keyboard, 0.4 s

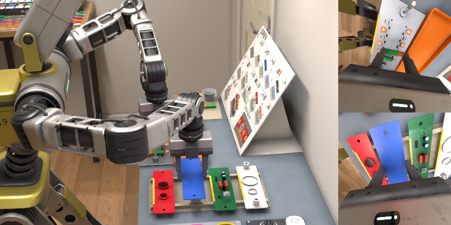R 22 854 1245, 0 100 0, 100 0 3, 57. L -70 859 1480, 0 100 0, 98 0 18, 49. Base. Camera 912, -2 47 88, 100 5 0

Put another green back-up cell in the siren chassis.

R> x6 L> a12 s21 e7 x7
